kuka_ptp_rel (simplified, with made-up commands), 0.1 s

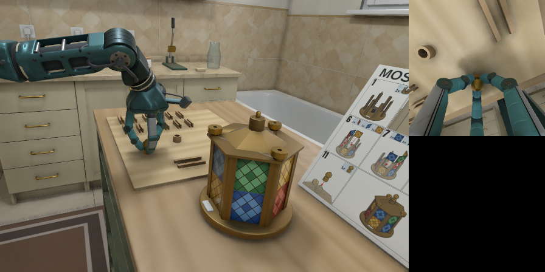R joints 34 -10 110 27 -70 136, 347 -120 30, 0 0 -100, -99 -14 0, 14, tips 0 -14 153, 13 8 153, -14 8 153. Torso joints 812. Base. Camera -7 -637 324, 68 63 -39, 70 -71 7

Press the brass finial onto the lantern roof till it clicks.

GRIP(0.0)
SET_thumb({thumb_x 0.0, thumb_y -1.2, thumb_z -0.5})
SET_index({index_x 1.2, index_y 0.5, index_z -0.3})
